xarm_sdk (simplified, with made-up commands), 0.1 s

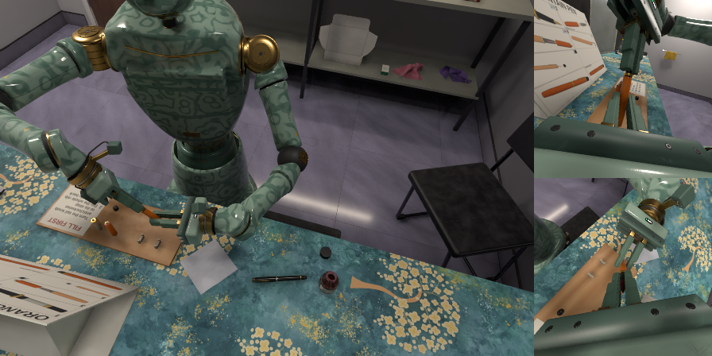R 567 -32 914, 5 58 -82, 73 54 42, 8. L 570 6 864, -5 -99 -9, -100 5 -2, 13. Base. Camera 969 280 1563, -62 0 -79, -4 100 3
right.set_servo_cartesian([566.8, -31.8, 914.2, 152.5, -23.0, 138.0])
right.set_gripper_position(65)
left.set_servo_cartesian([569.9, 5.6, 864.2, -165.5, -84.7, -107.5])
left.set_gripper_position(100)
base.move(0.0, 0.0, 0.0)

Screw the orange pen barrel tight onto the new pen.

right.set_servo_cartesian([566.9, -31.3, 913.5, 166.2, -33.1, 109.4])
right.set_gripper_position(49)
left.set_servo_cartesian([569.7, 5.2, 864.3, -165.6, -84.7, -107.3])
left.set_gripper_position(4)
